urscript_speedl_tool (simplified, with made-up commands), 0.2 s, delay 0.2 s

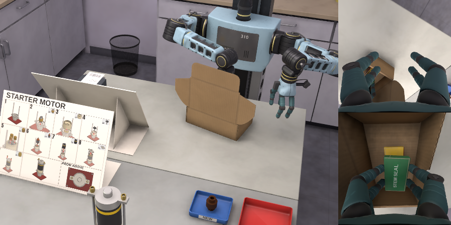R 248 1037 1588, 0 100 1, 54 -1 84, 43, tips 19 -26 130, 19 34 131, -19 32 131, -19 -28 131. L 456 966 1469, -7 100 5, 14 6 -99, 65, tips 19 41 131, 19 -41 131, -19 -41 131, -19 40 131. Base. Camera 1124, 2 56 83, 100 -3 0

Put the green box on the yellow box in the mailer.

right: speedl(in_tool([-0.003, 0.002, 0.005, 0.00, 0.00, 0.00]), a=5)
right: rq_move(190)
right: set_thumb([0.000, 0.000, 0.000])
right: set_index([0.000, 0.000, 0.000])
right: set_middle([0.000, 0.000, 0.000])
right: set_ring([0.000, 0.000, 0.000])
left: speedl(in_tool([0.000, 0.000, 0.000, 0.00, 0.00, 0.00]), a=5)
left: rq_move(106)
left: set_thumb([0.000, 0.000, 0.000])
left: set_index([0.000, 0.000, 0.000])
left: set_middle([0.000, 0.000, 0.000])
left: set_ring([0.000, 0.000, 0.000])
set_base([0.000, 0.000, 0.00])
